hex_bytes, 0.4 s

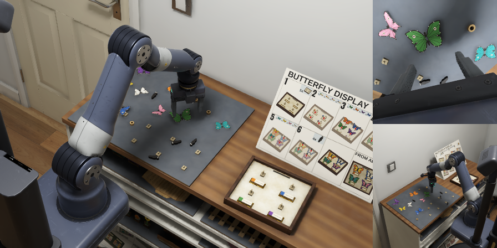R 44 1366 1379, 0 100 0, 97 0 26, 81. Base. Camera 1443, 2 72 69, 100 -3 0

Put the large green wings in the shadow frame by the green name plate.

9547BA9408017ED78E433800800800
